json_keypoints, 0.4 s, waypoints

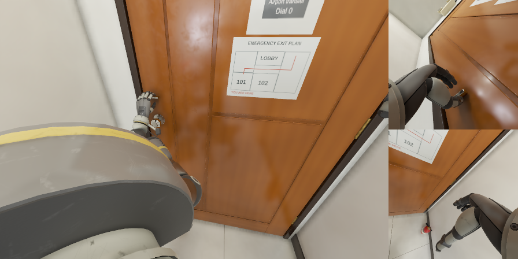R 475 75 1311, 0 0 -100, 100 0 0, 81, tips 13 -10 103, 18 89 104, 3 90 105, -11 90 102, -24 88 86. L 357 726 1130, 71 70 0, 0 0 -100, 28, tips 12 -19 104, 18 -59 105, 3 -60 106, -10 -60 102, -23 -62 92. Camera 144 74 1386, 47 69 -54, 83 -56 0
{"right": {"points": [474.8, 74.5, 1431.0, 424.4, 74.7, 1311.0, 525.0, 74.6, 1311.0], "thumb": [12.5, -10.3, 103.3], "index": [17.8, 89.0, 104.3], "middle": [3.3, 89.6, 105.3], "ring": [-10.6, 89.9, 102.2], "little": [-23.7, 87.8, 85.8]}, "left": {"points": [272.3, 641.6, 1129.7, 357.5, 726.2, 1106.1, 357.4, 726.0, 1154.2], "thumb": [12.3, -18.8, 104.4], "index": [17.6, -59.5, 105.2], "middle": [3.5, -59.5, 105.5], "ring": [-10.4, -60.5, 102.2], "little": [-23.2, -61.7, 91.9]}}

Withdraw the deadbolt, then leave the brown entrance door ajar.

{"right": {"points": [474.7, 74.4, 1431.1, 424.4, 74.6, 1311.1, 525.0, 74.4, 1311.1]}, "left": {"points": [292.2, 660.9, 1129.4, 377.3, 745.6, 1110.8, 377.2, 745.5, 1148.4], "thumb": [12.3, -23.8, 104.4], "index": [17.6, -55.5, 105.2], "middle": [3.5, -53.5, 105.5], "ring": [-10.4, -54.4, 102.2], "little": [-23.2, -56.7, 91.9]}}
